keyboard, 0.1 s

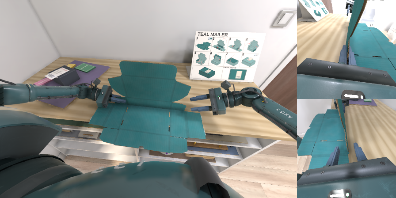R 212 399 364, -87 44 21, 12 -23 96, 44. L -130 428 419, 97 24 -6, -11 20 -97, 2. Base. Head 22 45. Camera 472, 0 71 71, 100 0 0

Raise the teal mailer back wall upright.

R> w1 L> x2
